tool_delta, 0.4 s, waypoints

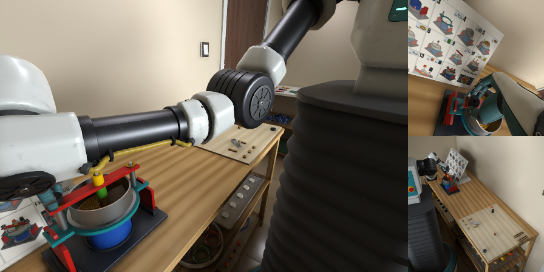R -268 248 271, 1 100 0, -58 0 82, 22, tips 15 28 124, 24 64 126, 7 65 125, -10 42 56, -22 42 51. Base. Camera 425, 1 41 91, 100 -2 0

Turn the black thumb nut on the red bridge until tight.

R499500499501500539485t501507498i499496499m500496499r500499501l500500500 B500500500
